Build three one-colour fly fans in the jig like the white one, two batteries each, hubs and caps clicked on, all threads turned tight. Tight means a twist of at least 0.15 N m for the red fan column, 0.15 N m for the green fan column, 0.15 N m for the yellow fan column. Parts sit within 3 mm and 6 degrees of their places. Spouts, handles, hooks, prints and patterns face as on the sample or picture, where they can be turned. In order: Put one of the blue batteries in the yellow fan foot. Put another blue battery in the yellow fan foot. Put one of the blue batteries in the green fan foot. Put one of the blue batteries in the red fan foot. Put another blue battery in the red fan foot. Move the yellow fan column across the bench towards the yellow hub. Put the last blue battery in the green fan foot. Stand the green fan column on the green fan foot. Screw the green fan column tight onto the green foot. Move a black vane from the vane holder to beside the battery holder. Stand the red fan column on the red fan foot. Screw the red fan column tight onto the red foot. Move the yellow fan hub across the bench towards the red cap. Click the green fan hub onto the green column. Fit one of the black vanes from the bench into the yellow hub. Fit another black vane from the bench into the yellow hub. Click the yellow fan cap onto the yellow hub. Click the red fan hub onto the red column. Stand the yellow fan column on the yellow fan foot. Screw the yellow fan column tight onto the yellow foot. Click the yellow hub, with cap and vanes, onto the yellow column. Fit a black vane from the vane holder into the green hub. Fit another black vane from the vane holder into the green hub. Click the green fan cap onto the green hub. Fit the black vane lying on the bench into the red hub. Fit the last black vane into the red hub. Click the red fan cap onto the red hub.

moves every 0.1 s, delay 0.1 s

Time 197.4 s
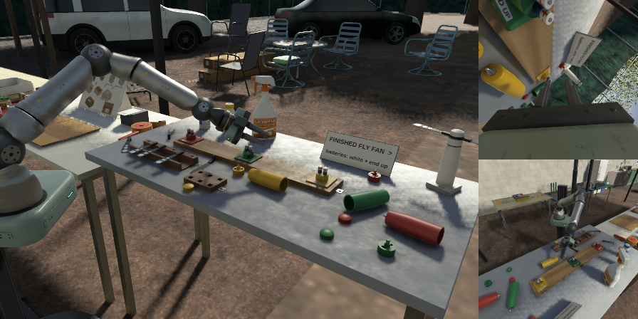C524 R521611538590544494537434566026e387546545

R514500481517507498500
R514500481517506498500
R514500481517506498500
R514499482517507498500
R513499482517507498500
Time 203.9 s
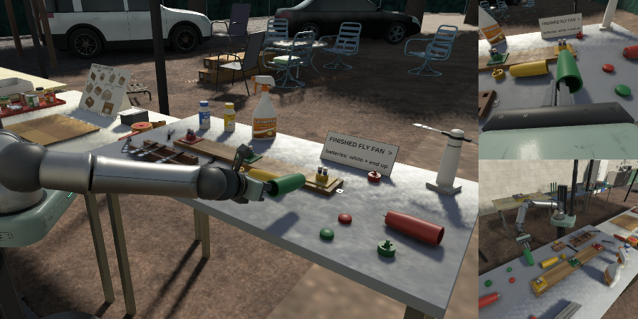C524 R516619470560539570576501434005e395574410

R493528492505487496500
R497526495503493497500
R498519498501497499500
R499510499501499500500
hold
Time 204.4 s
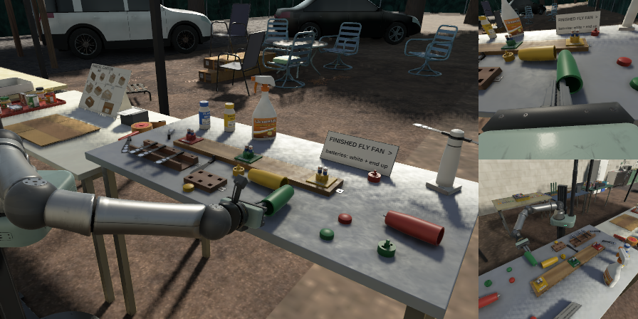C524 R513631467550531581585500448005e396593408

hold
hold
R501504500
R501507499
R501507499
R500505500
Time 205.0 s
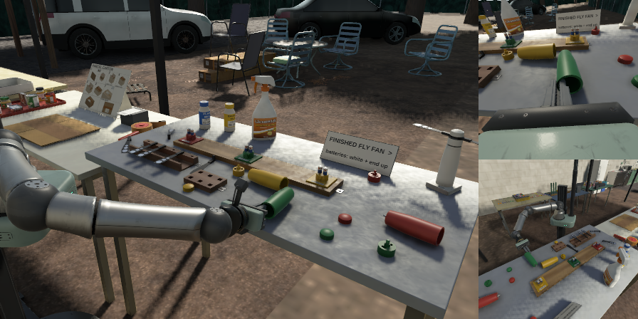C524 R513633467550531581585500448005e396595408

R500503500
hold
hold
hold
R500501500499500500518
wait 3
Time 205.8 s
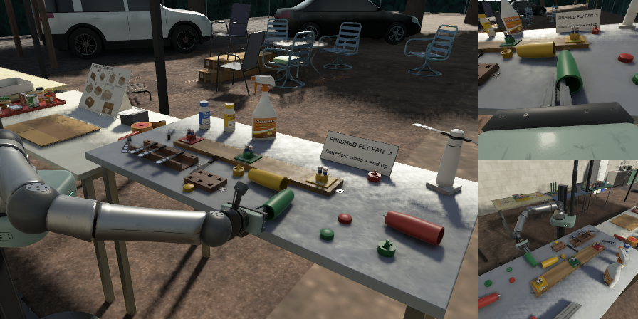C524 R513635467550530581585499448005e396596408

hold
hold
hold
hold
R498498496
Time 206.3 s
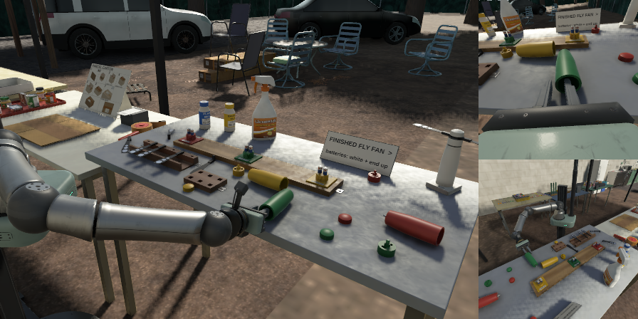C524 R513635467550531581585500448023e397596408

R493495489
R490493484e488499490
R490493484
R493495488501500500500
hold
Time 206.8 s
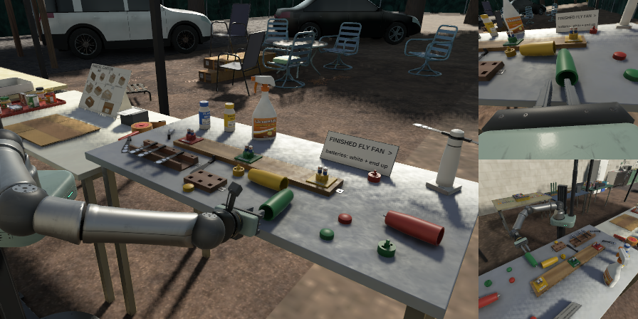C524 R509632460550531581585500447023e392595405

hold
hold
hold
R500495499495501502535
R500489499489501504500
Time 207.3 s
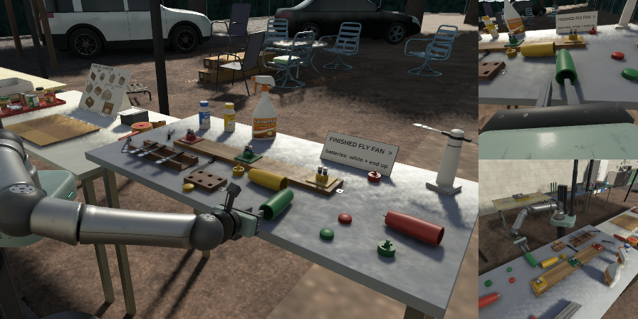C524 R509632459550531581585500447023e391595404

R499484500485502505500
R500484500484502506500
R502485500483502506500
R505489503483503507500
R507493507483503507500
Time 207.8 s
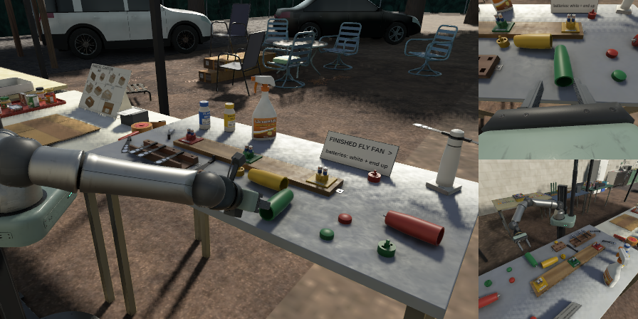C524 R510624459548557566583493445058e393571409

R509497510483502506500
R512500512482502506500
R513502513482503506500
R513502514483503505500e520481541
R513502514483502505500e520488541
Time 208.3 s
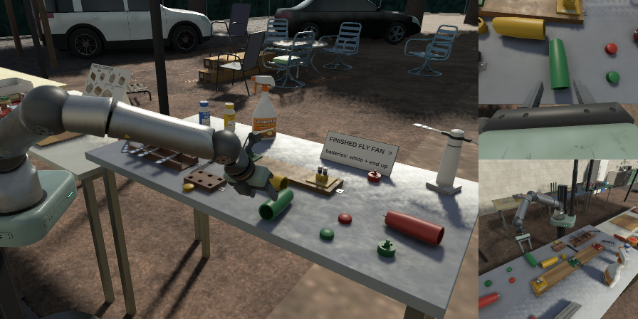C524 R515623466543581541582484445058e403552429

R513502514483502506500e521492543
R513502514482503506500e521495545
R513502513482503506500
R513501514483503506500
R512501514483503505500
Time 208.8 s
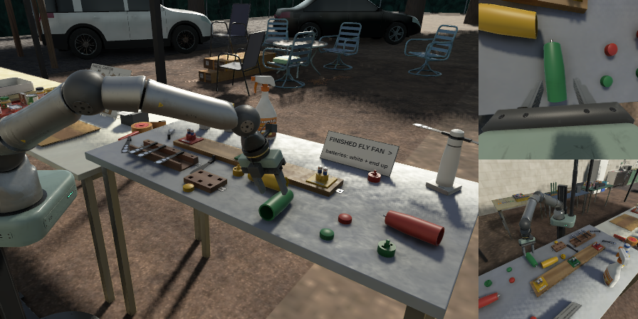C524 R523624473534593511582476448058e414549453

R512501513483502505500
R510500511486502504500
R507500508490502503500
R503499503494501501500
hold
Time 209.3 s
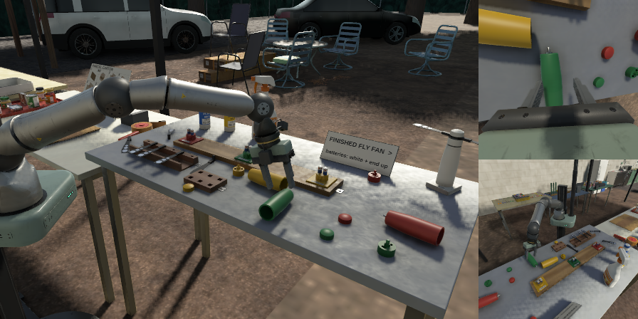C524 R528624479527595486582469451058e423557473

hold
hold
hold
R500511500
R501521501501501501500
R501525501
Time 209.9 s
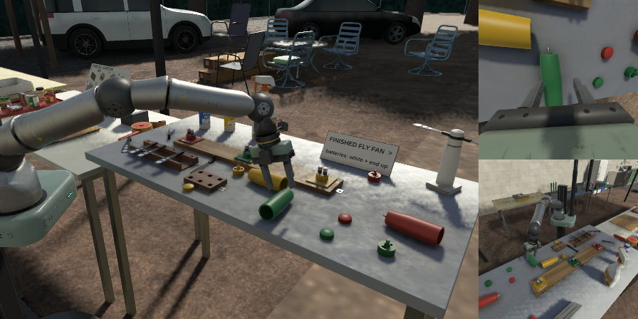C524 R528625479528595485582469451058e423558474

R500522500500501500500
R500519500
R500518501
R500511500
hold
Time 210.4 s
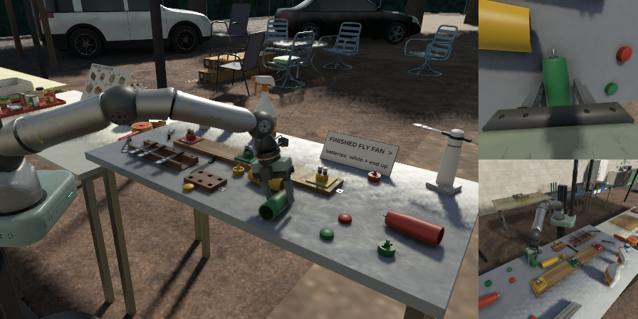C524 R528637479527595485581470450058e425563474

hold
R500500500500500500474
hold
hold
hold
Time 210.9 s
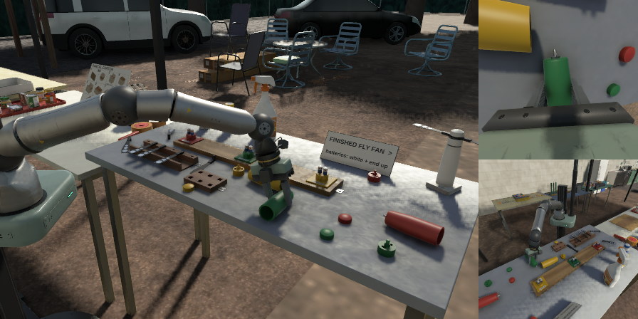C524 R528638479527595485581470450044e425563474

R500497500
R500484502501500499500
R499470506503500498500
R497466514508500494500e487473489
R496469523513500490500e482467482
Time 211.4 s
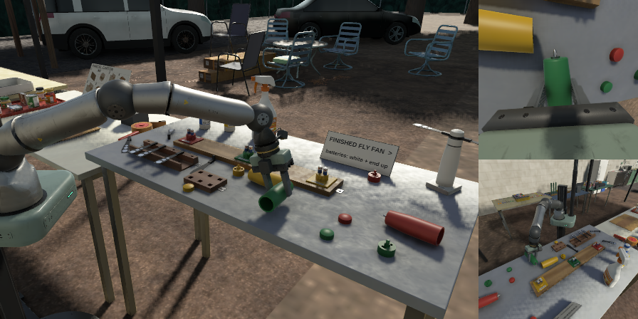C524 R528629481529595488580469449044e423559474

R496470526515500489500e480467482
R496471527515500489500e480470484
R496472527516500489500
R495471527516500489500
R495473528516500489500
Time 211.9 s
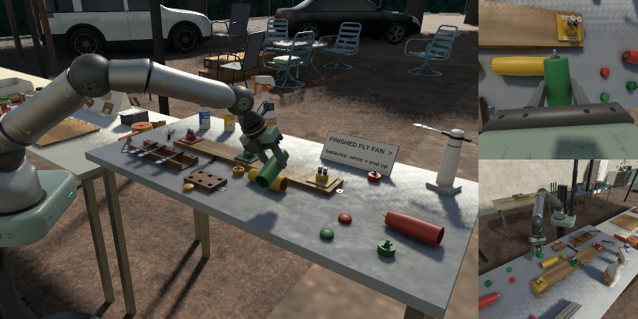C524 R525613495548586514573469440044e413542465

R494476529516500489500
R493481530516500489500
R493486533516500489500
R493491535516500490500
R492494536516499490500
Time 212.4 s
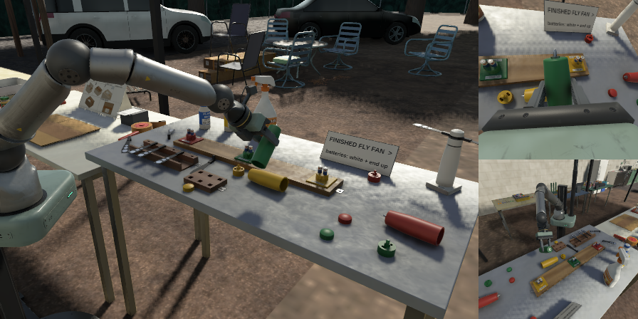C524 R522603512565567537567474430044e405534459

R491495537516499490500
R491496537516499490500
R490497538516499490500
R490496537517499490500e510515494
R490496537517499490500e513519496
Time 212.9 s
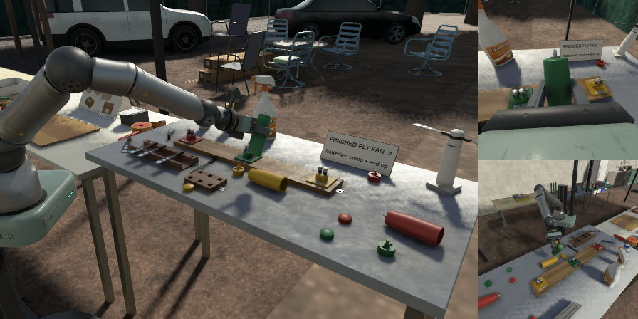C524 R517600533574540554564484425044e406537454

R490495538516498490500
R490495536516498490500
R490496535517498490500
R490496534516498490500e520533503
R491497531514498491500
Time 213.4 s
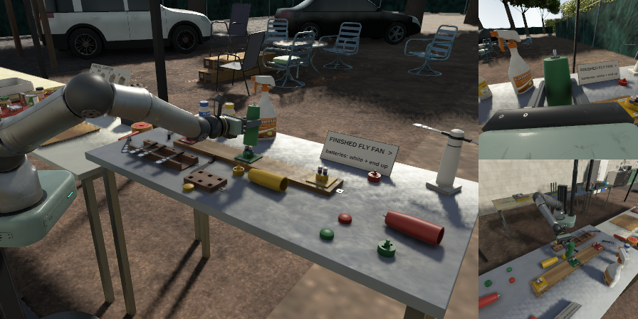C524 R511598553577506564564496423044e415551452

R493504522509499494500
R497512509504500497500
R498509503
R500504500
hold
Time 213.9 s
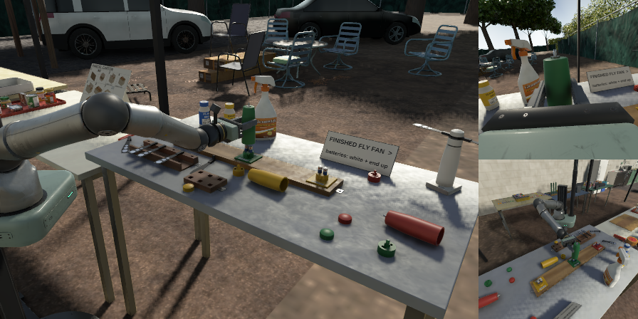C524 R508600561576493565565500424044e421562455

hold
hold
R498508498502500499500
R496515496504500497500
R495518496505500496500
R495516497504499496500
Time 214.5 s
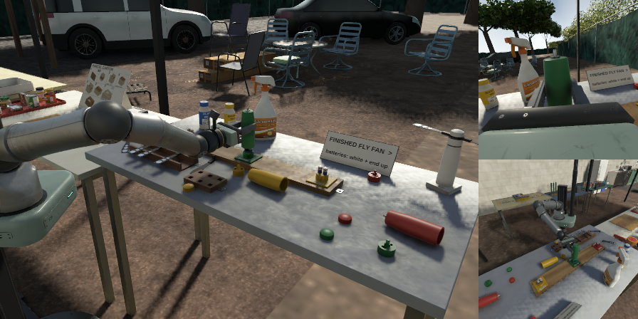C524 R508605559576489564565501424044e422567453

R497512498503499497500
R499507498502500498500
R500503500
R501502502
R502502503
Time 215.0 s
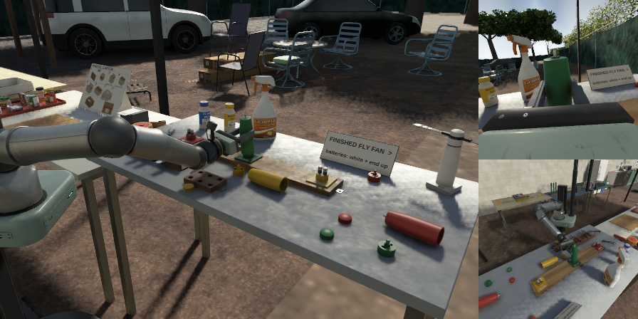C524 R507609558575483564565501424044e424575452

R503503503499500502500
R504504503497500504500
R503503503496500504500
R502505502496500505500
R502506501496500505500
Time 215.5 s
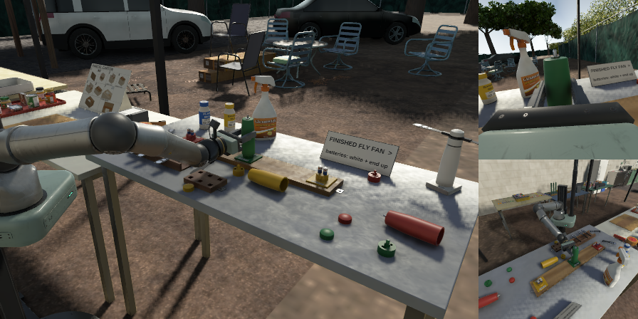C524 R508611560575490565565501424044e424574454

R501504501497500503500
hold
hold
hold
R500499499501500501510
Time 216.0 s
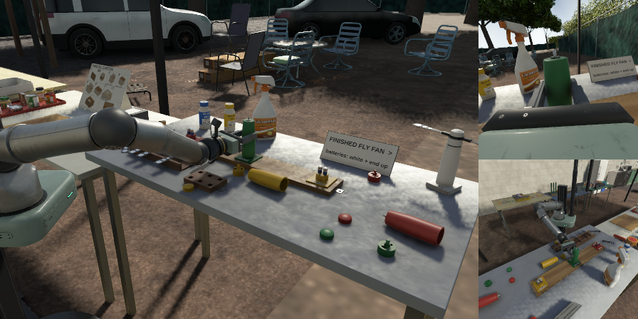C524 R509613561576495565565500424044e424571455

R500499499501500501506
hold
R499501500500500500500
R499495500
R499485499
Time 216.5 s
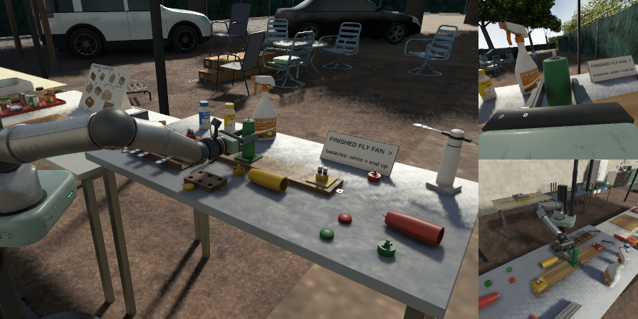C524 R508613560576495565565501424050e424571454

R498478498e494482499
R498479498e493481499
R500485497
R503493495
R509498500
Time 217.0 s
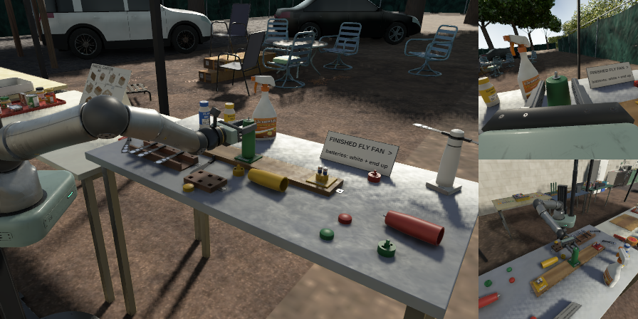C524 R508603559576495565565501424050e421564454

R516500510499500499500
R523500515
R524500517
R516500515
R503500513
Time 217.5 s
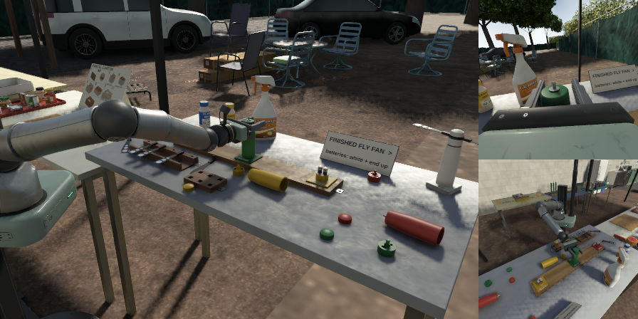C524 R517603566575495566566500425050e424568460

R490500506
R482500494
R478500484e492487484
R476500483e490486482
R485500484e492492484
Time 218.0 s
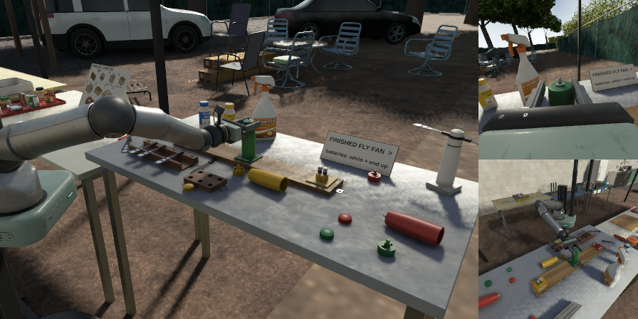C524 R510603563576495565565500424050e423565458

R498500486e496499488
R511500494
R518500507
R522500515
R524500517
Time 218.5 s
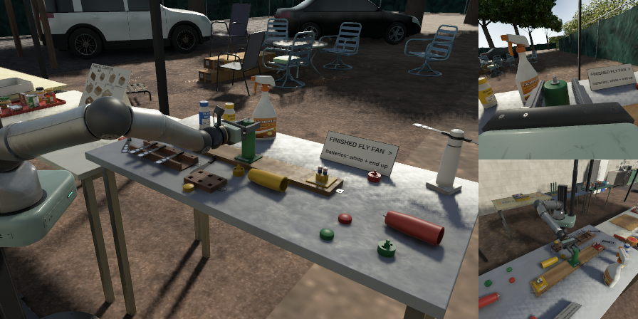C524 R512603562575495566566500425050e422565455

R517499516
R504499513
R490500505
R481500494
R479500484e491486484
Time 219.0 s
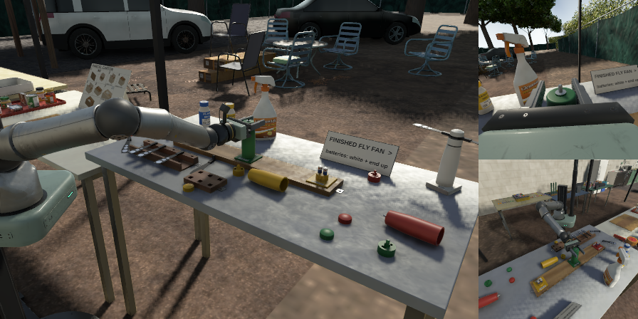C524 R515603567576495565565500424050e425568462

R477500483
R484500484
R498500486
R511500494
R519500507
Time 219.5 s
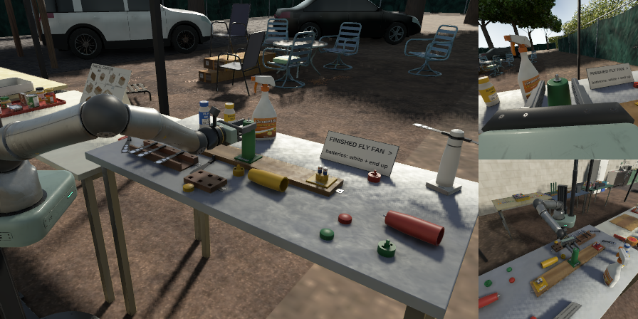C524 R508603559576495565565500424050e421563454

R522500515
R524500517
R516500516
R503499513
R490499505
